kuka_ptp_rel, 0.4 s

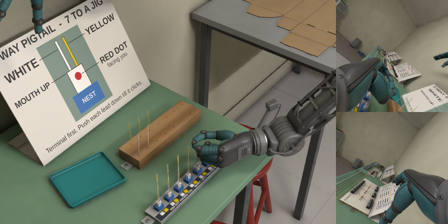R joints 8 7 -26 129 -8 -75 19, 517 -79 404, 40 7 -91, 90 15 41, 96, tips 15 -12 123, 21 106 124, 4 106 125, -13 107 122. L joints -40 24 -20 88 11 48 79, 252 159 120, 50 -86 -7, -86 -49 -11, 0, tips 17 -40 106, 20 -50 108, 7 -45 64, -10 -43 57. Torso joints 544. Base. Camera 830 818 941, -47 -61 -64, -79 62 -1

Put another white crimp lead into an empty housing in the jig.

L: PTP_REL {A1 0.09, A2 -0.10, A3 -0.12, A4 -0.56, A5 -0.06, A6 0.46, A7 0.00}
